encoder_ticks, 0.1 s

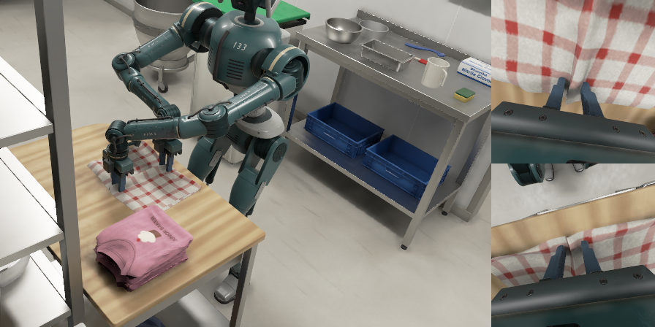R joints 63 16 -94 102 61 -84 88, 349 1 814, 1 1 -100, 1 100 1, 29. L joints 74 0 -98 48 83 -74 -130, 545 3 815, 0 0 -100, 0 100 0, 29. Torso joints 424. Base. Camera 1255 1126 1892, -62 -52 -58, -71 69 14
2762,2236,980,3210,2745,1090,3054,29,2886,2051,939,2594,2991,1210,565,29,424,0,0,2048

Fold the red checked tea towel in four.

2760,2235,977,3206,2743,1093,3052,29,2883,2049,938,2590,2991,1213,563,29,424,0,0,2048
